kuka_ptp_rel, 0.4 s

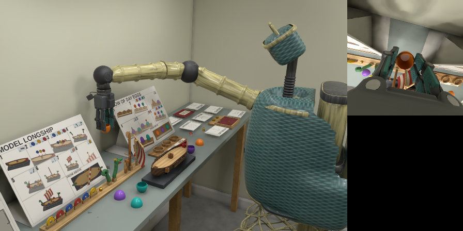R joints 109 1 83 65 110 92 -108, 810 222 198, 1 0 -100, -16 -99 0, 42. Torso joints 481. Base. Camera -34 1442 756, 36 -87 -33, -92 -39 2

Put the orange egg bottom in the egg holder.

PTP_REL {A1 3.43, A2 9.50, A3 0.06, A4 18.70, A5 2.46, A6 -2.61, A7 12.76}
GRIP(39.5)
